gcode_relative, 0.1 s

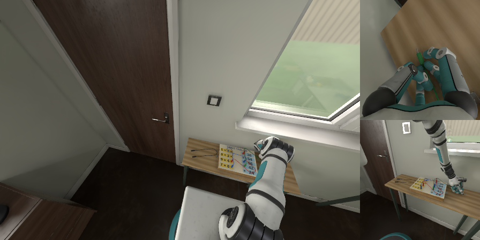R 618 -427 22, -4 -64 -76, 4 76 -65, 26, tips 0 27 100, 24 -8 146, 11 14 146, -11 14 146, -23 -8 146. Base. Camera 20 205 1017, 65 17 -74, 25 -97 0

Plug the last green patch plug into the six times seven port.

G91 G1 X0.0 Y0.0 Z0.0 A0.0 B0.0 C0.0 S28.4
M100 (middle) -0.3 2.2 1.2
M100 (ring) 0.2 2.5 1.1
